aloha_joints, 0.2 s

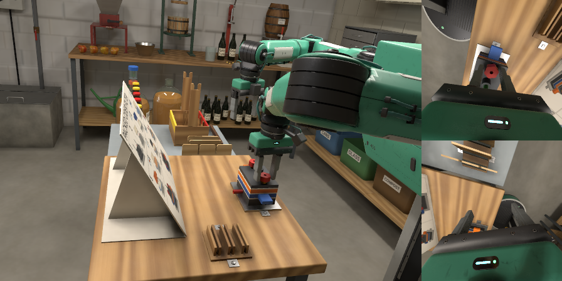R joints 91 90 -90 130 -89 91 101, 388 -430 169, 0 0 -100, -87 -49 0, 90. L joints 98 -2 -107 105 93 -72 -151, 394 -126 97, 0 2 -100, 98 22 1, 38. Torso joints 663. Camera 708 642 529, -18 -90 -39, -98 15 10
[1.711, -0.037, -1.863, 1.840, 1.628, -1.264, -2.644, 0.35, 1.589, 1.579, -1.568, 2.275, -1.560, 1.582, 1.760, 0.82, 0.663]

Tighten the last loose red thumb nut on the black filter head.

[1.721, -0.034, -1.850, 1.842, 1.644, -1.274, -2.527, 0.35, 1.589, 1.579, -1.567, 2.276, -1.559, 1.582, 1.760, 0.82, 0.663]
